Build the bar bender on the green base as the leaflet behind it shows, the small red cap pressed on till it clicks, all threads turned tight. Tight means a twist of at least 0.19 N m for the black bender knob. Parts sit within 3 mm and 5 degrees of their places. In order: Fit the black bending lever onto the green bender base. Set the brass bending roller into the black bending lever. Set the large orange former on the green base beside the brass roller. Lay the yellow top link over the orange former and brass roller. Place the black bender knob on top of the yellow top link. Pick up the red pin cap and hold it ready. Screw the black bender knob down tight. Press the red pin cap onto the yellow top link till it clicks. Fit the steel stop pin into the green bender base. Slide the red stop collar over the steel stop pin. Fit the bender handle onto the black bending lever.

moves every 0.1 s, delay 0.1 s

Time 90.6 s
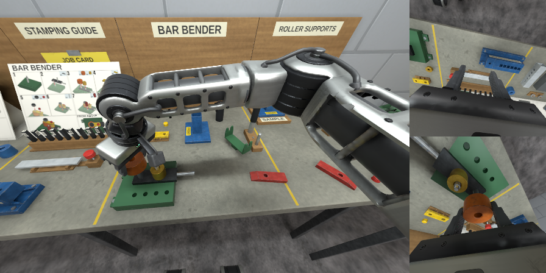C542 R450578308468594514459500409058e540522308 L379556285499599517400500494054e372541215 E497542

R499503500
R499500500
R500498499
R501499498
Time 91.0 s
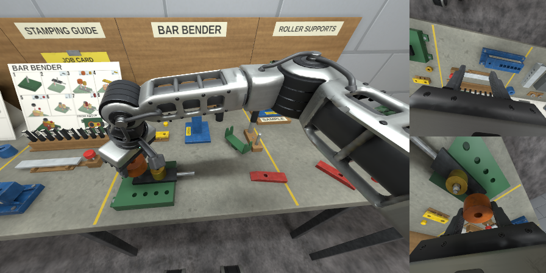C542 R450579309468594514459500409058e539523308 L379556285499599517400500494054e372541215 E497542

R502499498
R502499500
R502498501
R501499502
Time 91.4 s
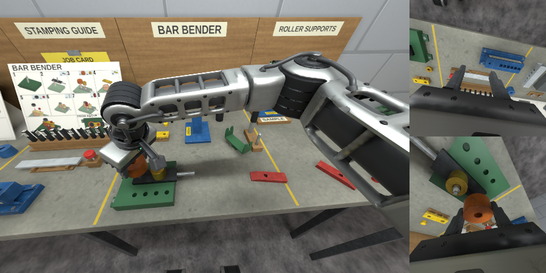C542 R451580308468594514459500409058e540523308 L379556285499599517400500494054e372541215 E497542

R500499501
R500501500
R500507500
R500513500
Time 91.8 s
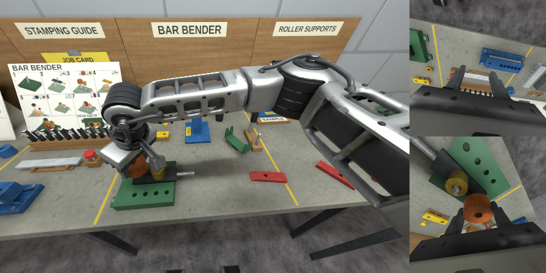C542 R450582309468594514459500409058e539524308 L379556285499599517400500494054e372541215 E497542

R500516500
R500515500
R501511500
R501506500
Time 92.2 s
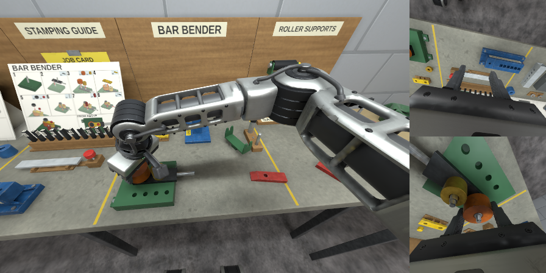C542 R450588309468594514459500409058e539528308 L379556285499599517400500494054e372541215 E497542

R501502500
hold
R500499500
hold
R500501500500500500516
hold
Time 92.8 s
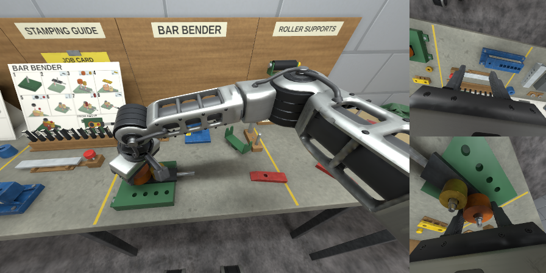C542 R450589309468594514459500409058e539528308 L379556285499599517400500494054e372541215 E497542

hold
hold
R500500499
hold
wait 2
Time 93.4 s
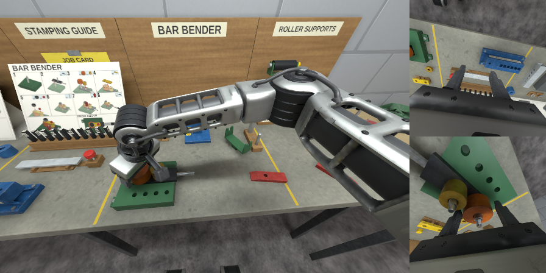C542 R450590309468594514459500409074e539528308 L378556285499599517400500494054e372541215 E497542

L500500501
L498499506500498499500
L495498515499494498500
L492498525499490498500
L490498534499486498500
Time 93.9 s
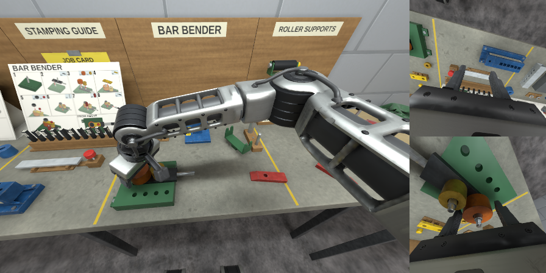C542 R450590309468594514459500409074e539528308 L376556291500599516401502486054e371537220 E497542

L488497541499482498500
L486498545499479499500
L486499548499478500500
L487500547499478502500e506474540
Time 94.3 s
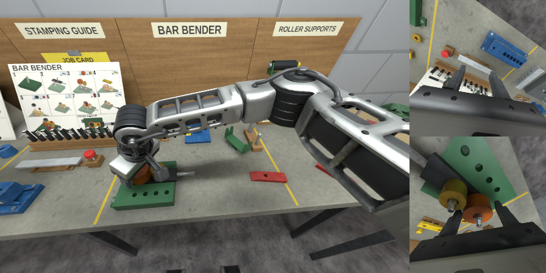C542 R450590309468594514459500409074e539528308 L371555310498599513410504458054e370526235 E497542

L488500544500480503500
L489498537502482504500
L492500529502485503500
L495500520502490502500
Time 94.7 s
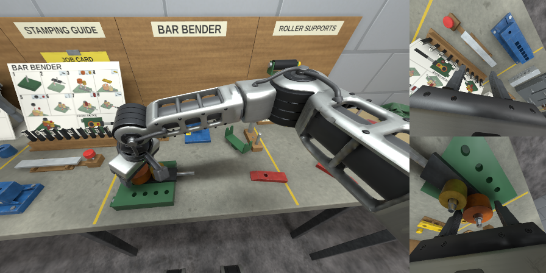C542 R450589309468594514459500409074e539528308 L366555326490599512424500435054e374518249 E497542

L497500511501495502500
hold
hold
hold
